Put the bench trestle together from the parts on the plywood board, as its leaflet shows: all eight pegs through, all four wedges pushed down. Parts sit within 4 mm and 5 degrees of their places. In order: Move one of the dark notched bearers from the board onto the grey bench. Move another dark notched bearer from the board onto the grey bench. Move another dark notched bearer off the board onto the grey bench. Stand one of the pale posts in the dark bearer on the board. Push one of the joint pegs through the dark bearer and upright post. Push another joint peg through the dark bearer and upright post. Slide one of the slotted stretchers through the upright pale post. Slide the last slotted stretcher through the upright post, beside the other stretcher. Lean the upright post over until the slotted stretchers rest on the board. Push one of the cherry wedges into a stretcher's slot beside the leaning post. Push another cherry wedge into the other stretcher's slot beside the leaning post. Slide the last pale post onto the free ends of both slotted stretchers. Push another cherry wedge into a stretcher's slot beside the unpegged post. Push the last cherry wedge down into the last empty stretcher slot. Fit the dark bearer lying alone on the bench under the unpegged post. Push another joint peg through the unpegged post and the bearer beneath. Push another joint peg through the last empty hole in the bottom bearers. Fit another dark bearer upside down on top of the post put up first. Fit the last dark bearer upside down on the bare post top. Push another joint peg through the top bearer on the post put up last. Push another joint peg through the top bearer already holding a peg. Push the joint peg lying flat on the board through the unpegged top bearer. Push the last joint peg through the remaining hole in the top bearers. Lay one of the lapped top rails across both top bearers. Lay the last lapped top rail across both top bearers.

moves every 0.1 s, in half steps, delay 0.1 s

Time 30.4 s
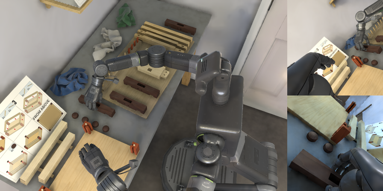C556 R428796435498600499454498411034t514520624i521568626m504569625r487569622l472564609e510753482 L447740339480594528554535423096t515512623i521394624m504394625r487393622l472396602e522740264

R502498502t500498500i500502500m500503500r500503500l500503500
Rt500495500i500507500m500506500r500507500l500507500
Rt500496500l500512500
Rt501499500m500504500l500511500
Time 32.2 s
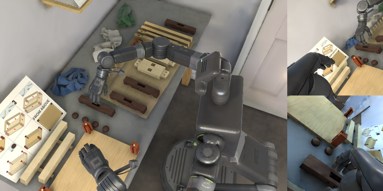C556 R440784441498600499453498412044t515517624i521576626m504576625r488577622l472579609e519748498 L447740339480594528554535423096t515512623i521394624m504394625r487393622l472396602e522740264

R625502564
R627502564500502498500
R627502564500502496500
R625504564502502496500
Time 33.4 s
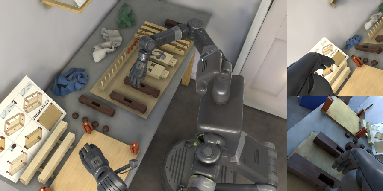C556 R487785466500600500450500413044t515517624i521576626m504576625r488577622l472579609e563747526 L447740339480594528554535423096t515512623i521394624m504394625r487393622l472396602e522740264

hold
hold
R502504500
R502510500
R502520500
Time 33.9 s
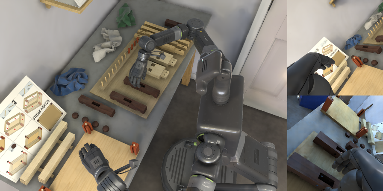C556 R487786466500600500450500413044t515517624i521576626m504576625r488577622l472579609e563748526 L447740339480594528554535423096t515512623i521394624m504394625r487393622l472396602e522740264

R502526502
R502532502
R502534502
R502530500
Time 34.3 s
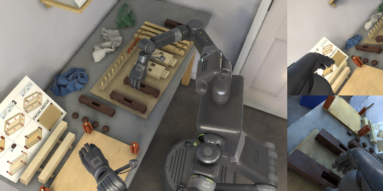C556 R487792466500600500450500413044t515517624i521576626m504576625r488577622l472579609e564750526 L447740339480594528554535423096t515512623i521394624m504394625r487393622l472396602e522740264

R502524500
R502514500
R500508500
hold
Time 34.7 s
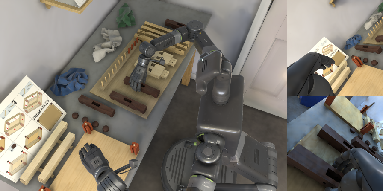C556 R487796466500600500450500413044t515517624i521576626m504576625r488577622l472579609e564751526 L447740339480594528554535423096t515512623i521394624m504394625r487393622l472396602e522740264

hold
hold
Rt500503500i500496500m500498500r500497500l500497500
Rt500505500i500494500m500496500r500495500l500495500
Rt500505500i500494500m500496500r500495500l500495500
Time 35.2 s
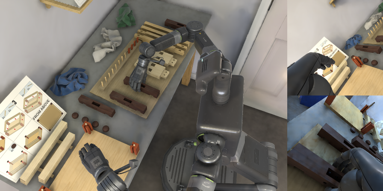C556 R487797466500600500450500413041t515518624i521574626m504575625r488575622l472577609e564751526 L447740339480594528554535423096t515512623i521394624m504394625r487393622l472396602e522740264

Rt500505500i500494500m500496500r500495500l500495500
Rt500504500i500494500m500496500r500495500l500495500
Rt500499500i500499499m500496500r500495500l500495500
Rm500496500r500500499l500495500
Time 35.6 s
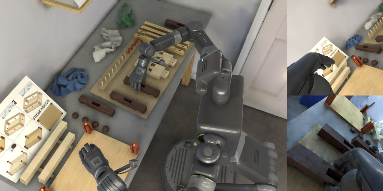C556 R487797466500600500450500413033t515521625i521569626m504570625r488569622l472570609e564751526 L447740339480594528554535423096t515512623i521394624m504394625r487393622l472396602e522740264

R502500502m500495500l500495500
Rt500506499i500498500m499500500r500499500l500498500
Rt501515497i500494499m500499499r500499500
Rt501523494i500490498m500497498r500498500l501499500
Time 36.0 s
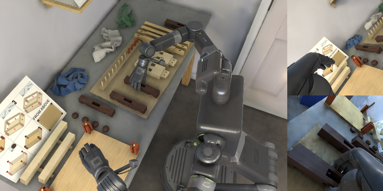C556 R487797466500600500450500413033t515520624i521569625m504568625r488569621l472566609e564751526 L447740339480594528554535423096t515512623i521394624m504394625r487393622l472396602e522740264

R502498500t501525494i500488497m500494498r500497499l501498500
hold
Rt501523494i499487497
hold
Rm501494498
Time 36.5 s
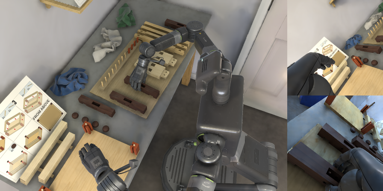C556 R487797466500600500450500413030t516523624i521569625m504568625r488568621l472567610e564751526 L447740339480594528554535423096t515512623i521394624m504394625r487393622l472396602e522740264

hold
hold
R502490500
R502480500
R502464500
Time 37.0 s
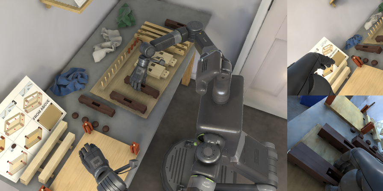C556 R487796466500600500450500413030t516523624i520569625m504568625r488568621l472566610e564751526 L447740339480594528554535423096t515512623i521394624m504394625r487393622l472396602e522740264

R502452502
R502442500
R502444500t499523494l500498499
R502456500
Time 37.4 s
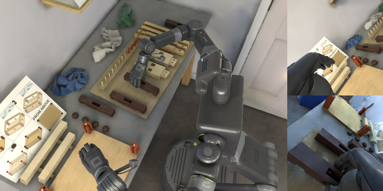C556 R487787466500600500450500413030t516523624i520569625m504568625r488568621l472566609e563748526 L447740339480594528554535423096t515512623i521394624m504394625r487393622l472396602e522740264

R502470502
R502484500
hold
R502496500
